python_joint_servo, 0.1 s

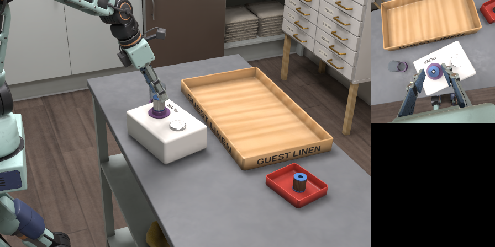R joints 65 19 85 123 -37 37 -147, 490 82 161, 39 7 -92, 17 -98 0, 52. Torso joints 335. Base. Camera 191 -1383 974, 21 82 -53, 97 -25 0
arm.servo_j([1.135, 0.330, 1.486, 2.148, -0.650, 0.638, -2.572])
arm.gripper.move(0.052)
torso.move(0.335)
base.move(0.000, 0.000, 0.000)

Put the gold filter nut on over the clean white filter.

arm.servo_j([1.186, 0.333, 1.576, 2.094, -0.598, 0.733, -2.612])
